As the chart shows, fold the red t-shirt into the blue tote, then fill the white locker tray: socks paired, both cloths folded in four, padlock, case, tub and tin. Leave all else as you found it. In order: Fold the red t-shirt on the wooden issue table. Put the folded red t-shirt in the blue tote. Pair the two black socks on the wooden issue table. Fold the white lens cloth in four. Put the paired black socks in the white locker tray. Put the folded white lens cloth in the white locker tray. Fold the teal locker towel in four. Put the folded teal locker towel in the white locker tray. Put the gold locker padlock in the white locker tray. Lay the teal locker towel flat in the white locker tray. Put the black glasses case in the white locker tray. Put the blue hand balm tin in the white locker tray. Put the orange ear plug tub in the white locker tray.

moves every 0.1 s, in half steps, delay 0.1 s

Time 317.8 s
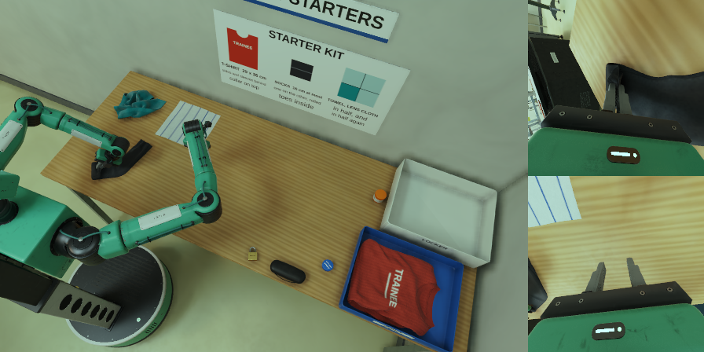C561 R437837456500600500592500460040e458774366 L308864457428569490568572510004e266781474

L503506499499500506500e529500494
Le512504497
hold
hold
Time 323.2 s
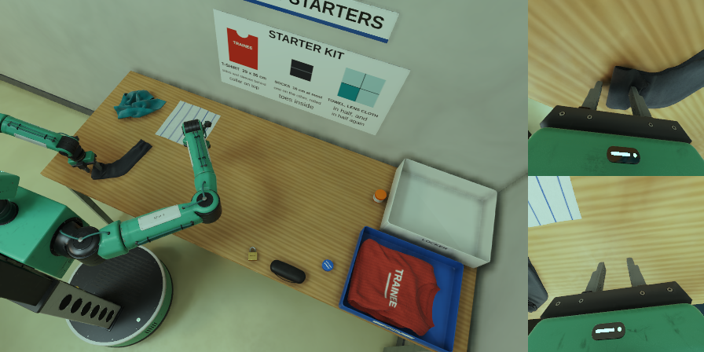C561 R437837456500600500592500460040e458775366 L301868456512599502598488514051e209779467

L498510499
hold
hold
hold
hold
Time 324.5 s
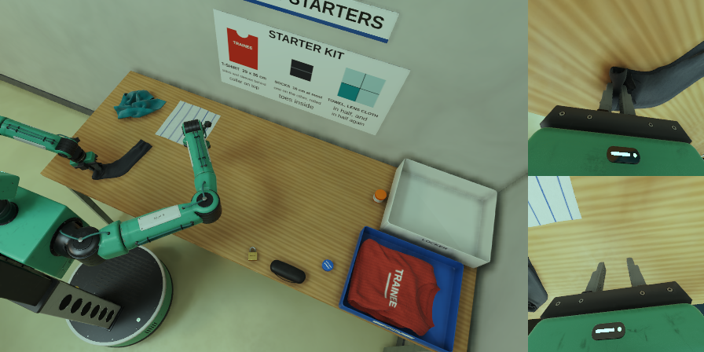C561 R437837456500600500592500460040e458775366 L305870456523597503596477514012e206782466

L509502500501500487494
L507502499
hold
L503502499
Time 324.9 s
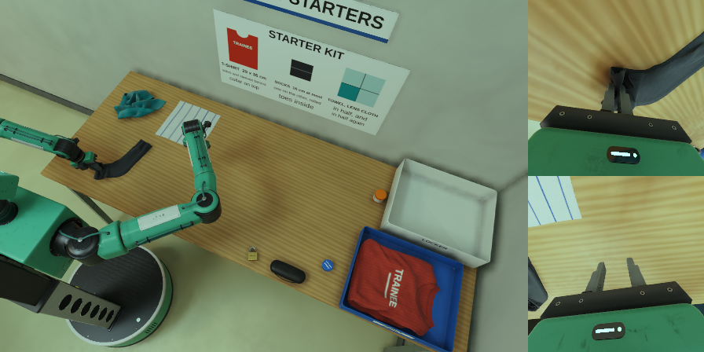C561 R436837456500600500592500460040e458775366 L307869457530595504594470513007e203784464

hold
hold
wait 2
L501498498499500506500
L503490499499500513500
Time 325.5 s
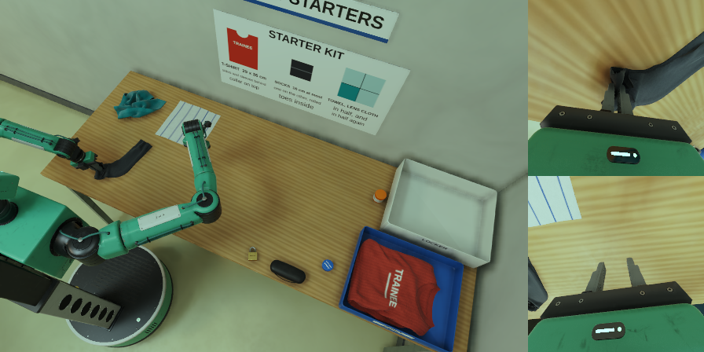C561 R436837456500600500592500460040e458775366 L307869457530595504594470513007e204784464

L507480499497500521500e553476524
L509472500495500529500e565466530
L512470499496500533500e578466532
L512472499496500533500e580470528
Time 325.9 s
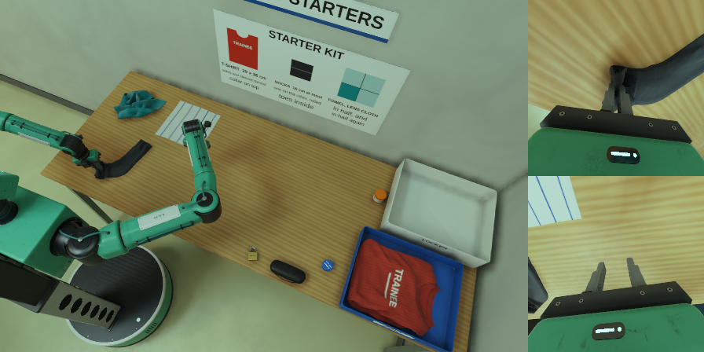C561 R437837456500600500592500460040e458774366 L308865457513599502598486514007e212779468

L514476502496500533500
L517480501496500533500
L519484502496502533500
L519484502496502533500
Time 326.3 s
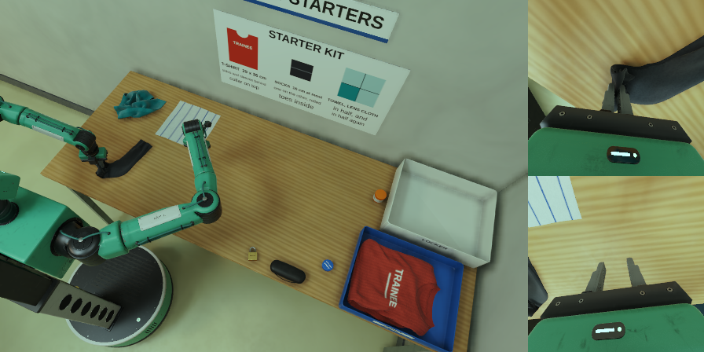C561 R437837456500600500592500460040e458775366 L312861457490599498598510514007e229774473

L519486502496500533500
L520490500496500533500
L520496500496500533500
L521502503496500533500
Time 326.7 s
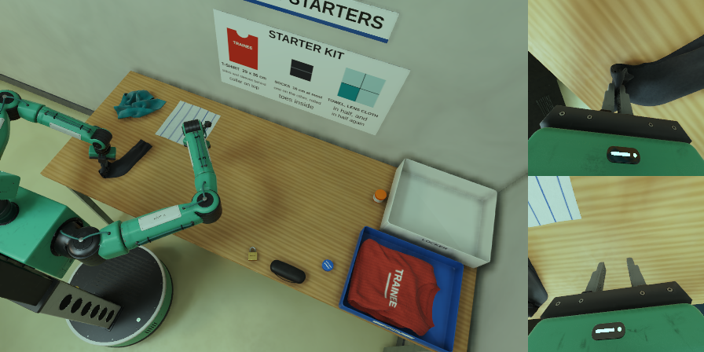C561 R437837456500600500592500460040e458775366 L316858458466594495593534513007e247772475

L521506503496500533500
L521506503496500533500
L521508503496500531500
L521510503496500531500e586518481
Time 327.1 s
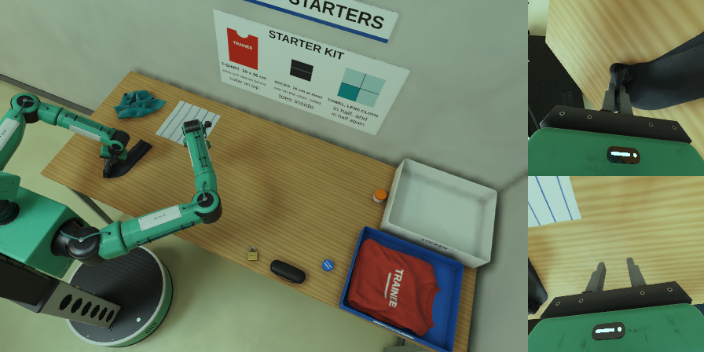C561 R437837456500600500592500460040e458775366 L321860459445583492582556511007e265774474

L517516501496502531500e583526477
L517520501496502531500
L511518501497500525500
L506510501499500517500
